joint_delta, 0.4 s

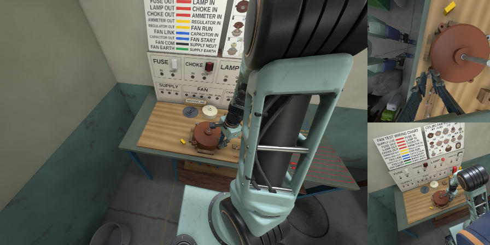R joints -33 21 -35 135 23 30 41, 361 7 124, 0 -1 -100, 88 48 -1, 16. Torso joints 452. Base. Camera -5 150 722, 61 12 -78, 19 -98 0

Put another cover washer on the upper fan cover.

R382511546457471522582496 B500500500
